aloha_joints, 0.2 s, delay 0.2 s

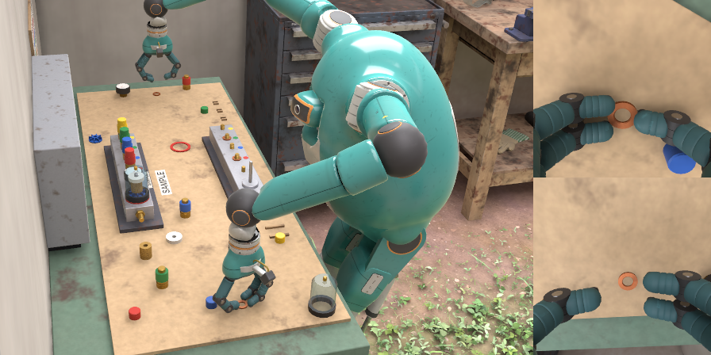R joints 111 78 -119 68 120 -69 -8, 537 -487 67, 0 0 -100, 98 17 0, 32, tips 0 -25 130, 12 24 131, -12 24 131. L joints 119 109 -131 112 -84 59 51, 344 493 8, 0 0 -100, 84 54 0, 14, tips 0 18 129, 12 -13 130, -12 -14 131. Torso joints 457. Base. Camera 444 1580 973, -11 -85 -52, -99 10 5
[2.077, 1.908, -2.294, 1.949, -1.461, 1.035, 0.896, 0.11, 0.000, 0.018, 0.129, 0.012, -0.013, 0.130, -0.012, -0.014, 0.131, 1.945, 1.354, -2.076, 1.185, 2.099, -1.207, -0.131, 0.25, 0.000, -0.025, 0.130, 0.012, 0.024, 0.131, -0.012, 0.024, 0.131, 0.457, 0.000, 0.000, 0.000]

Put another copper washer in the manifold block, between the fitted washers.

[2.076, 1.907, -2.295, 1.949, -1.460, 1.034, 0.896, 0.00, 0.000, 0.016, 0.129, 0.012, -0.012, 0.130, -0.012, -0.012, 0.130, 1.884, 1.320, -2.051, 1.073, 2.126, -1.208, -0.208, 0.25, 0.000, -0.025, 0.130, 0.012, 0.024, 0.131, -0.012, 0.024, 0.131, 0.457, 0.000, 0.000, 0.000]
